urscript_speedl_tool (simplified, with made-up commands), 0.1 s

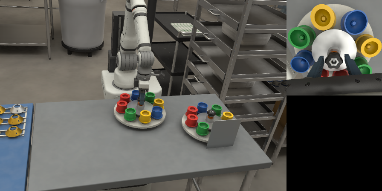R 68 810 1289, 0 100 0, 8 0 -100, 51. Base. Camera 912, 5 52 85, 100 -10 0

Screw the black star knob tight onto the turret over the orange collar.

speedl(in_tool([0.000, 0.000, 0.000, 0.00, 0.00, -2.01]), a=5)
rq_move(138)
set_base([0.000, 0.000, 0.00])
